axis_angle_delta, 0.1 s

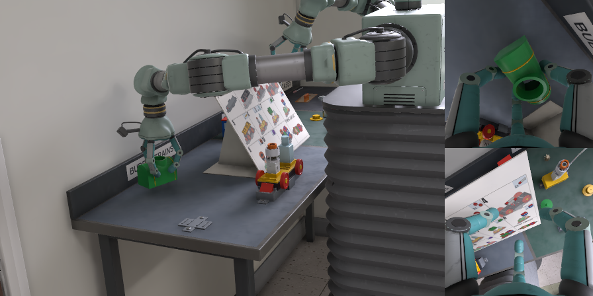R 454 -300 259, 45 -9 -89, -75 -57 -33, 73, tips 0 -45 147, 39 23 146, -38 23 146. L 630 223 65, 2 0 -100, 92 -38 2, 52, tips 0 44 147, 22 -19 145, -22 -18 145. Base. Camera -212 1474 566, 44 -85 -29, -90 -44 -7

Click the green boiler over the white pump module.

right position: 0.0 0.0 0.0; gripper: 7.4; thumb: 0.0 0.1 0.0; index: 0.1 0.0 0.0; middle: -0.1 0.0 0.0
left position: -2.1 -0.6 4.3; rotation: 0.07 -0.53 -0.85 13.0; gripper: 5.4; thumb: 0.0 -1.0 -0.2; index: 1.1 0.3 0.1; middle: -1.1 0.2 0.1
base: 0.0 0.0 0.0
